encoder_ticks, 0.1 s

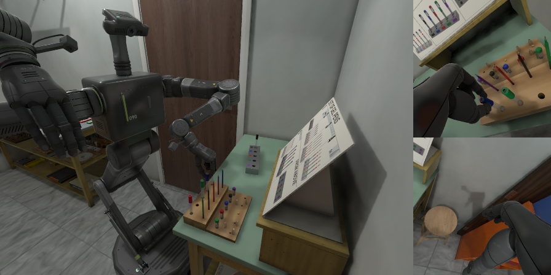R joints 107 79 -61 118 -90 99 -143, 370 -363 436, 0 0 -100, 100 0 0, 96, tips 15 -12 123, 21 106 124, 4 106 125, -13 107 122, -28 104 102. L joints 92 18 -112 121 46 -98 131, 394 50 117, 6 2 -100, -93 -36 -6, 1, tips 15 -35 125, 16 -58 126, 6 -44 74, -10 -40 65, -21 -39 59. Torso joints 296. Base. Camera 797 -464 589, -56 72 -42, 79 61 -2
3268,2951,1357,3387,1026,3172,426,96,15,-12,123,21,106,124,4,106,125,-13,107,122,-28,104,102,3089,2247,774,3429,2569,937,3535,1,15,-35,125,16,-58,126,6,-44,74,-10,-40,65,-21,-39,59,296,0,0,2048

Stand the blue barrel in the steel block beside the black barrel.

3268,2951,1358,3387,1026,3172,426,96,15,-12,123,21,106,124,4,106,125,-13,107,122,-28,104,102,3089,2247,774,3429,2569,937,3535,0,16,-46,121,18,-48,122,6,-44,72,-10,-40,63,-20,-39,56,296,0,0,2048
